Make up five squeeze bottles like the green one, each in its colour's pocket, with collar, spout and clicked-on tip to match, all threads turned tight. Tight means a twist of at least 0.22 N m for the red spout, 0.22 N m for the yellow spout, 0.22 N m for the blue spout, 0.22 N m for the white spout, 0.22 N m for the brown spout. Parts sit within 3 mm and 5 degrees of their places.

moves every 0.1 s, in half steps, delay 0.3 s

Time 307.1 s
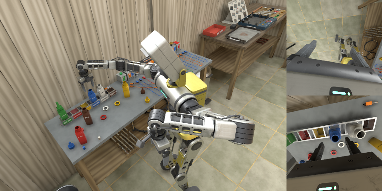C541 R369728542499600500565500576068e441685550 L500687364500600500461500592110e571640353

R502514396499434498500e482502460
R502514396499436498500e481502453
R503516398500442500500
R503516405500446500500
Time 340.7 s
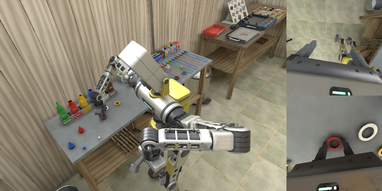C541 R395774503500600500517500598045e431681553 L493687343500600500445500583110e565641345

R497464499
R489434501
R478414505
R461408508
R446412509
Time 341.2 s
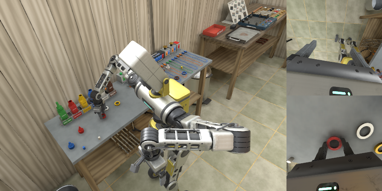C541 R394766503500600500517500598045e434679554 L493687343500600500445500583110e565641345

R433420512
R423430513
R413440516
R407450517
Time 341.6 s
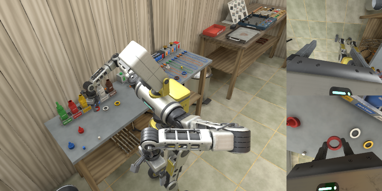C541 R385749505500600499517501598045e435678555 L493687343500600500445500583110e565641345

R402458517
R402462517
R402464517
R405470518e439504435 Le500500500
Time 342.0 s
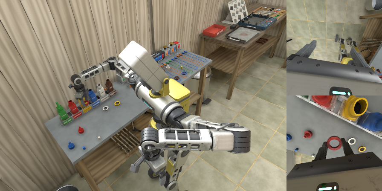C541 R366737509500600499517501599045e427682550 L493687343500600500445500583110e565641345

R417480516
R432488513
R455502509
R473510506
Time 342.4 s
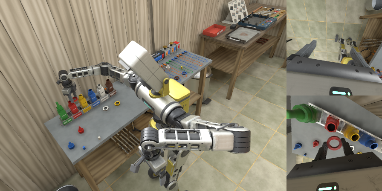C541 R344729513501600499517501599045e412684535 L493687343500600500445500583110e565641345

hold
hold
hold
hold
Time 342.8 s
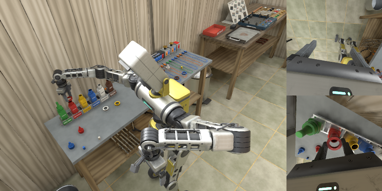C541 R337730514500600499517501598045e408685529 L493687343500600500445500583110e565641345

hold
R500512500
R498522501
R498532501
R499536498
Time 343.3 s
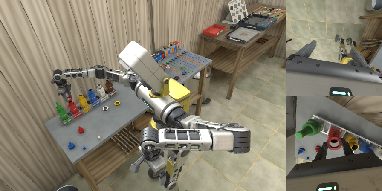C541 R337730514500600500517500599045e408685528 L493687343500600500445500583110e565641345

R500532500
R500526500
R500520500
R500514500
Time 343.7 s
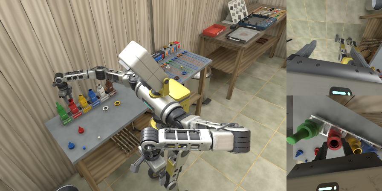C541 R337737514500600500517500598045e408687529 L493687343500600500445500583110e565641345

R500508500
hold
hold
hold
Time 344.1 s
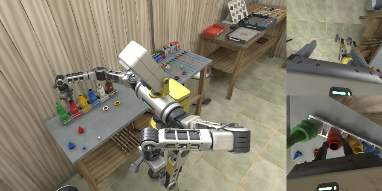C541 R337741514500600500517500598045e408688529 L493687343500600500445500583110e565641345

R500500500502500499513
hold
R500500500500500500500
hold
hold
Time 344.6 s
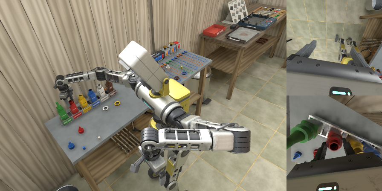C541 R337741514500600500517500598058e408688528 L493687343500600500445500583110e565641345

hold
R500484500
R500464500500500500506
R504436500
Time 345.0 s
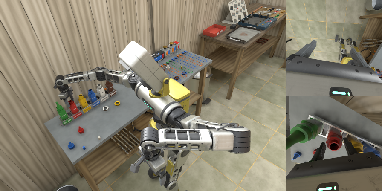C541 R337741514500600500517500598058e408688528 L493687343500600500445500583110e565641345

R514422504500502500500
R540438515500508500500
R570472523500514500500
R587508530500516500500
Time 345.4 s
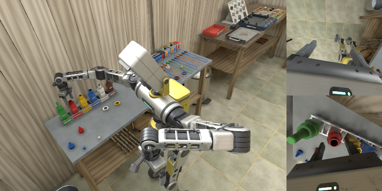C541 R338731514500600500517500598064e408685530 L493687343500600500445500583110e565641345

R593532531499518498500
R592544530499520498500
R592546530499520498500
R592546530499520498500e579476552
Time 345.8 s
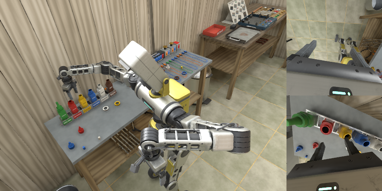C541 R350726518499600500525500597064e418684542 L493687343500600500445500583110e565641345

R592544530499520498500
R592544530499520498500
R593544531499522498500
R590542531500522500500
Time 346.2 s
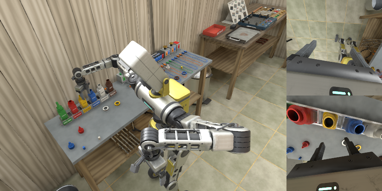C541 R370736525500600501539500592064e435679555 L493688343500600500445500583110e565641345

R589542529500520500500e576478518
R589542529500518500500e578480514
R589542529500518500500e576480509
R587544530499518498500
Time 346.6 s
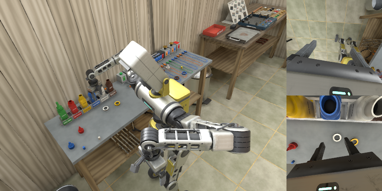C541 R389745531500600500553500585064e452672562 L493687343500600500445500583110e565641345

R581544526499516498500
R564542522500512500500
R545540516500508500500
R525532509
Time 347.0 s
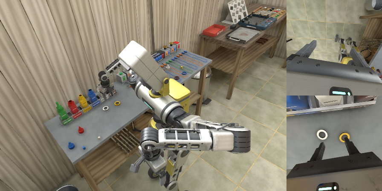C541 R408754537500600500565500576064e468668563 L493687343500600500445500583110e565640345

R511522503
R503512501
hold
hold
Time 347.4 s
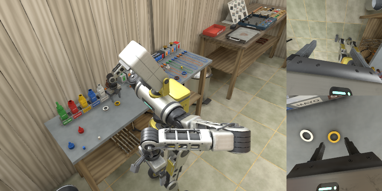C541 R419763541500600500569500572064e474666563 L493687343500600500445500583110e565640345

hold
hold
R496510500
R493524499
R496536500e479520503
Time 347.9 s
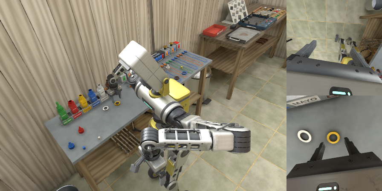C541 R419764541500600500569500572064e473666563 L493687343500600500445500583110e565640345

R497540499
R500532500
R500520500
R500510500
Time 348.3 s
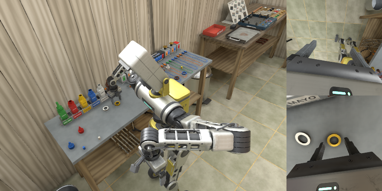C541 R418771541500600500569500572064e469670564 L493688343500600500445500583110e565641345

hold
hold
R500498500500500500476
hold
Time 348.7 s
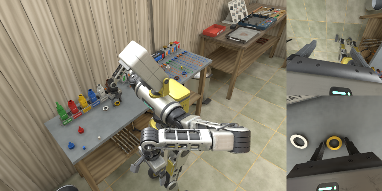C541 R418774541500600500569500572064e467671564 L493687343500600500445500583110e565641345

R500500500
hold
hold
hold
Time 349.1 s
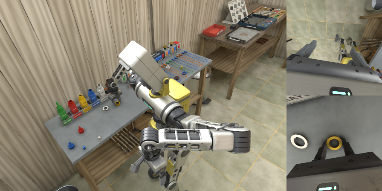C541 R418774541500600500569500572047e467670564 L493687343500600500445500583110e565641345

R500484500500500500490
R497466499
R492438498
R482418496e533484498
R468408495e521490497
R455410493e499496498
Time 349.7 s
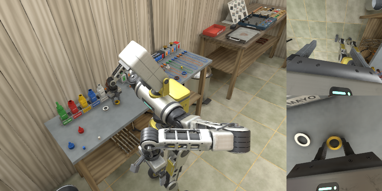C541 R418769541500600500569500572047e469669564 L493687343500600500445500583110e565641345

R440418490502498499500e475500500
R429426487500496500500e454508500
R418440484500494500500e436516499
R409450484500494500500
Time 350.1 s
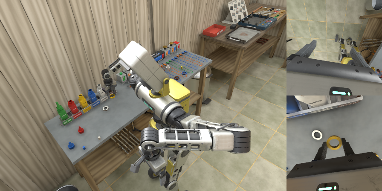C541 R410749540500600500569500572047e473666563 L493687343500600500445500583110e565641345

R404460482500496500500
R402466483500496500500
R402470483500496500500
R401474481501496502500
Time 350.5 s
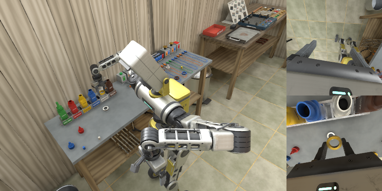C541 R389736536500600500566500575047e456670562 L493687343500600500445500583110e565640345

R402478483501496502500
R406482483501496502500
R419490485501496502500
R435498490
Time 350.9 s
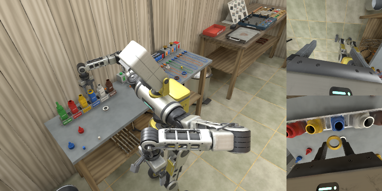C541 R371730532500600500564500577047e441675558 L493687343500600500445500583110e565640345

R458504494
R479510495
R493508499
hold
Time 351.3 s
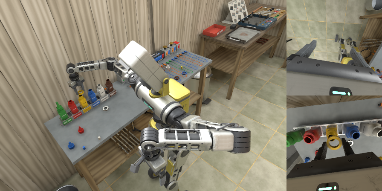C541 R355729530500600500562500578047e425682549 L493688343500600500445500583110e565640345

hold
hold
R500500500
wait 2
R500510500
R500520500
R500530500
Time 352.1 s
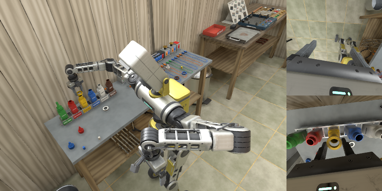C541 R353730529500600500562500578047e423683547 L493687343500600500445500583110e565640345

R500536500
R500534500
R500526500
R500520500
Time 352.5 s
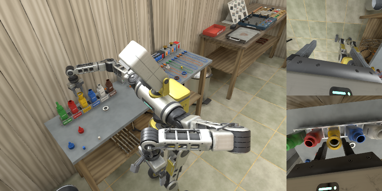C541 R353734529500600500562500578047e423683547 L493687343500600500445500583110e565640345

R500514500
hold
hold
R500500500500500500511
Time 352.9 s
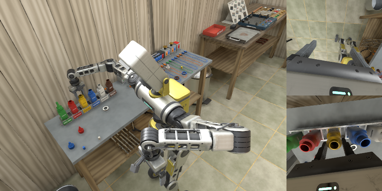C541 R353740529500600500563500578047e423684547 L493687343500600500445500583110e565640345

hold
hold
hold
hold
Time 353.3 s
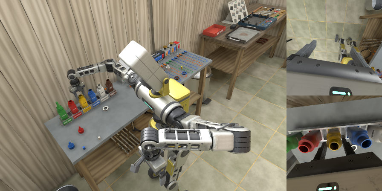C541 R353741529500600500562500578058e423684547 L493687343500600500445500583110e565640345

hold
R500486500
R501466502
R507438505
R517420514
R533418530
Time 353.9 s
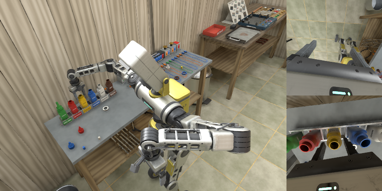C541 R353739529500600500562500578058e423684547 L493687343500600500445500583110e565640345

R547432545
R560460559e559480541
R566486562
R559506554499500498500
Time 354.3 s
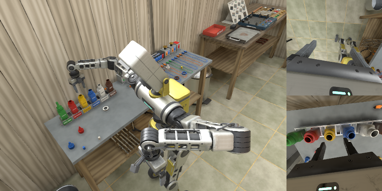C541 R360721535499600500563500578058e429679552 L493688343500600500445500583110e565640345

R545516541
R525520525
R510518510
hold
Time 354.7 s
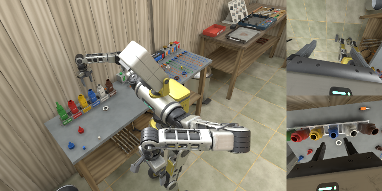C541 R371720546500600500563500578058e440676558 L494687343500600500445500583110e565641345

R500504500
hold
hold
B499500499
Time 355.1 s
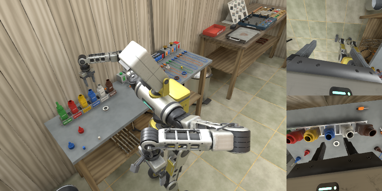C541 R374723548500600500562500578058e445675559 L493687343500600500445500583110e565641345

B495500494
B486500483
B476501470
R506498506 L502498504 B466501458
B458502448
R504500503 B451503439
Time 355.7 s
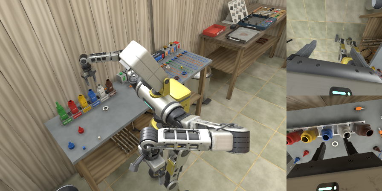C541 R380724554500600500565500576058e454675565 L493688345500600500448500585110e565641345

L501500502 B445503431
R503498501 B441504426
B439504423
B438505423
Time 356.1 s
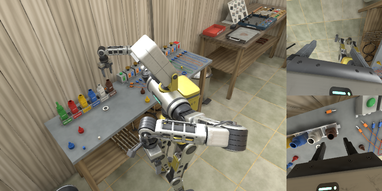C541 R410724580500600500575500566058e482675579 L492688357500600500460500592110e563640347

B439504424
B442504427
B447504432
B452503440
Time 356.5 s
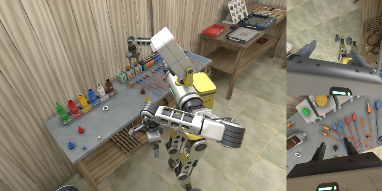C541 R465724613500600500588500548058e535675595 L495688377500600500482500598110e562640350

B459502449
B468501459
L497500499 B477501471
R495500498 B487500483
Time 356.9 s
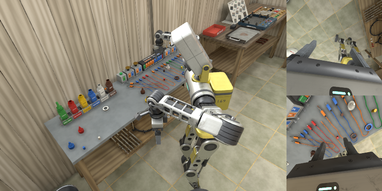C541 R520723630500600500596500529058e585675598 L501687393500600500502500600110e561640353

R492500498 L498502496
hold
hold
hold
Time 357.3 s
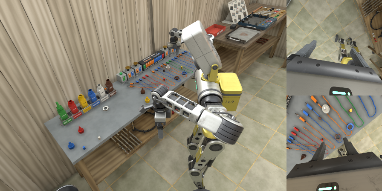C541 R547723634500600500598500519058e608675596 L505687400500600500512500599110e561641355

L503498501
hold
hold
hold
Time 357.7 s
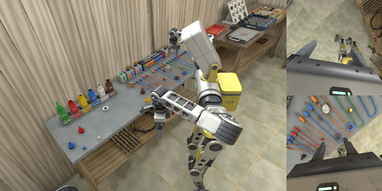C541 R545723634500600500598500519058e607675596 L505688399500600500512500599110e561641354

R509490500500500500506
R521488500
R544512501500506500500
R564544504500512500500
